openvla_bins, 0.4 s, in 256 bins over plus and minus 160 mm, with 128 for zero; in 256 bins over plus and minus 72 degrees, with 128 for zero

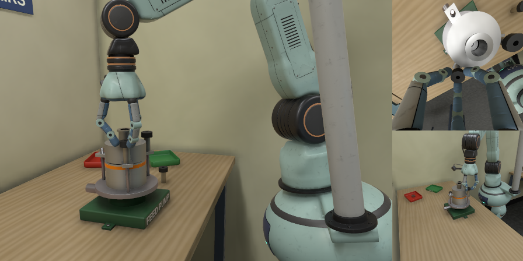R -157 20 673, 0 98 21, 98 -4 18, 26, tips 0 -21 147, 18 11 147, -18 11 148. Base. Camera 356, 0 -98 -20

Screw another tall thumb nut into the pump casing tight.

128 128 128 128 154 133 14 128 140 124 116 122 122 143 120 122 128 128 128
